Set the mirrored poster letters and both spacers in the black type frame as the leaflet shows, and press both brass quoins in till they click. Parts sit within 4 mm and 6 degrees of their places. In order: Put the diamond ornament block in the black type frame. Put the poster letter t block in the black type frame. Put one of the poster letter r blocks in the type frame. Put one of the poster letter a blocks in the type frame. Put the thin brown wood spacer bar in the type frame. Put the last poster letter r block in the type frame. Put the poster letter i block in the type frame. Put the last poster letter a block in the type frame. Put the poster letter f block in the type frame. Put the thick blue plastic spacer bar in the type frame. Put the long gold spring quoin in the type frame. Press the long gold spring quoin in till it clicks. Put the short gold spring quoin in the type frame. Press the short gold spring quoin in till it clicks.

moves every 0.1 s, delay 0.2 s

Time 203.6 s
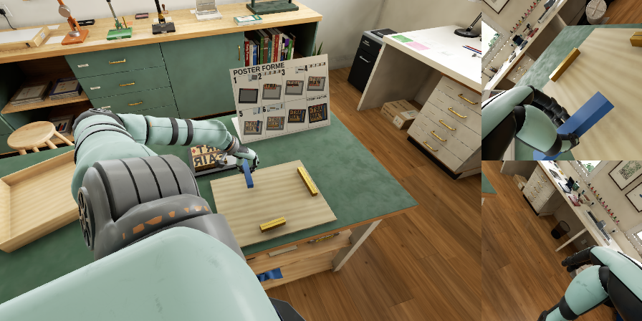C547 R615603229500600500588500547081t513490603i518589604m503590605e580608164 L500651382500600498402500478016t512477604i518449606m504448605e427573340 E561546

L479498546498498500500
L481499543498498500500
L483501538499498500500
L489506524
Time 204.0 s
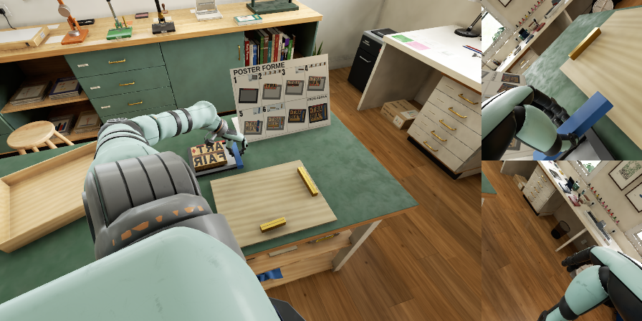C548 R615602228500600500588500547081t513490603i518589604m503590605e580608164 L492651403502600493403500475016t512477604i518449606m503448605e436581343 E561546

L495509510500500501500
L498505502
L499500499
L499498499501499501500
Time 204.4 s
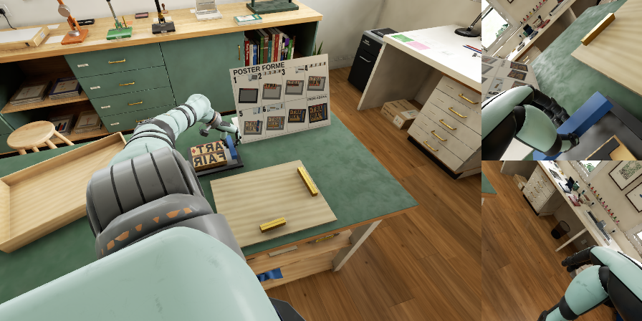C548 R615603228500600500588500547081t513490603i518589604m503590605e580607163 L487654414503600491403501474016t512477604i518449606m503448605e450585348 E561546

L499498499
hold
L500499499
L500503498500499499500
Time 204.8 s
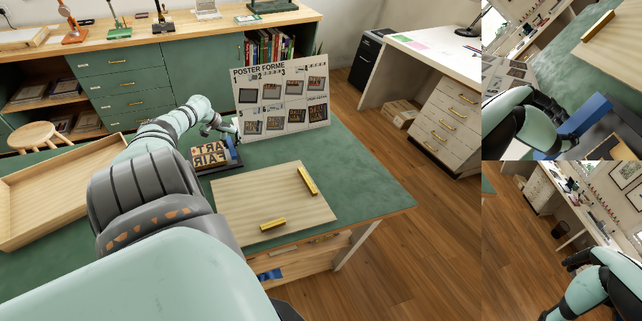C548 R615602228500600500588500547081t513490603i518589604m503590605e580607163 L486654414503600491404500474016t512477604i518449606m503448605e450585348 E561546

L500507498499498499500
L499509499499498499500
L499508500
L499505502
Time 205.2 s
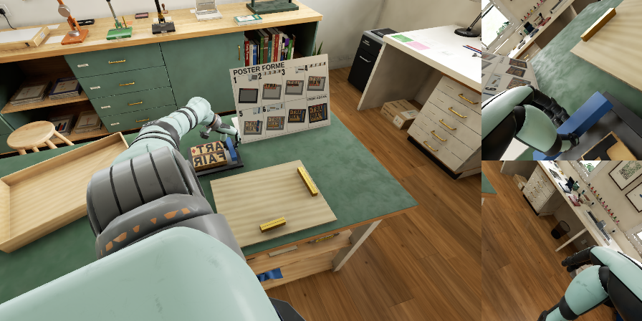C548 R615602228500600500588500547081t513490603i518589604m503590605e580607163 L487656414504599491404501472016t512477604i518449606m503448605e451586348 E561546

L499501503502500501500
L500500500505500502500
L500501497508500502500
L500501497506500501500
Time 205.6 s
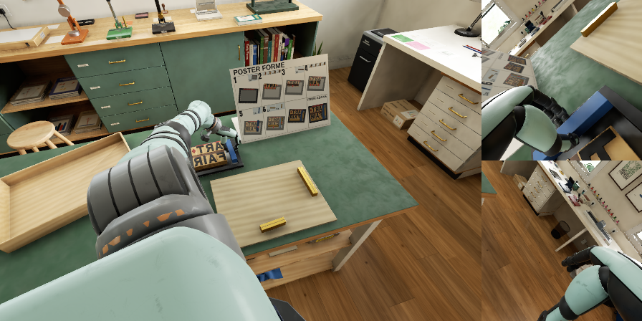C548 R615603228500600500588500547081t513490603i518589604m503590605e580607163 L486660415504600491404501471016t513477604i518449606m504448605e457587349 E561546

L500501498
L500500498501500500500
hold
hold
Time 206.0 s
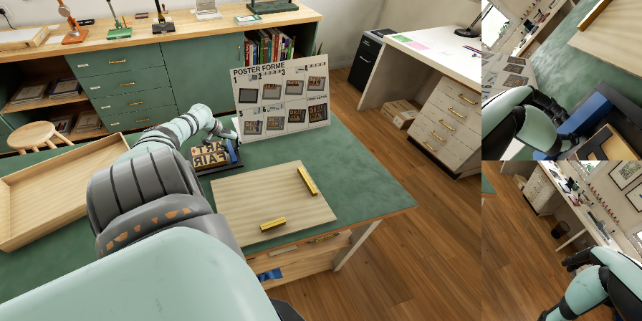C548 R615602228500600500588500547081t513490603i518589604m503590605e581607164 L487661415502600499404501471016t513477604i518449606m504448605e451589346 E561546

L500498499
Lt501491498i500505498m500502499
L500499499t500497500i500502500m500501500
Lt500501500i500499500m500499500
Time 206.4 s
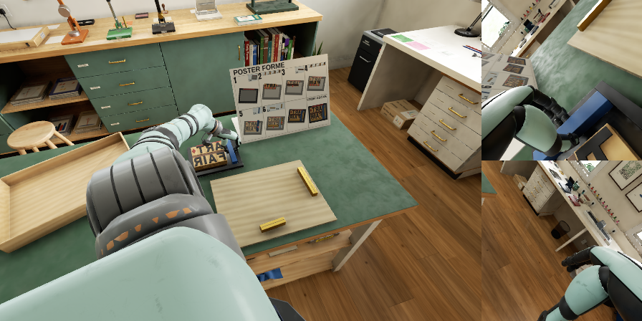C548 R615603229500600500588500547081t513490603i518589604m503590605e580607164 L486661415502600499404501471016t513477604i518449605m503448605e450589346 E561546

Lt500501500m500498500
Lt500501500i500497500m500497500
Lt500501499i500496500m500497500
L500499499500500501500t500505499i500491500m500494500
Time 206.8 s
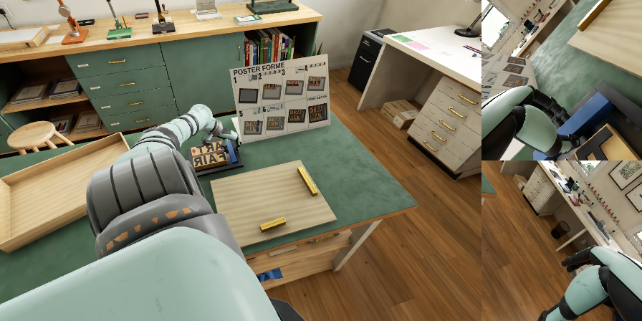C548 R615603229500600500588500547081t513490603i518589604m503590605e580608164 L487661415502600499404502471019t512479605i518449605m503447605e451589346 E561546

L501498499498500507500i500489500m500493500
L503496499496501513500i500489500m500493500
L504495499495502519500t500502501i500491501m500496501
L503495500495502522500t500499501
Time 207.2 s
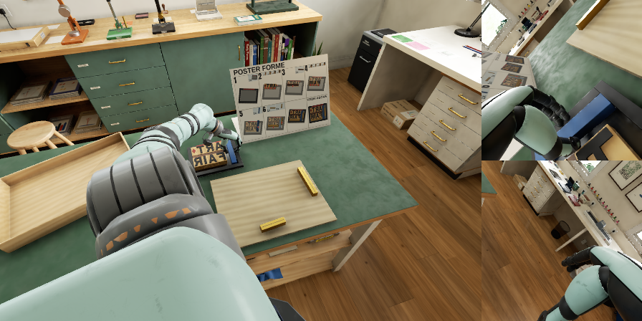C548 R615603229500600500588500547081t513490603i518589604m503590605e580608164 L487661415500600498404499471025t512481604i518445605m503443605e451588347 E561546

L497496499497501516500m500501501
L491498497499501508500t501498500m500501500
L488500496499500504500i500499500
L487501495499500503500t500499500i500501500
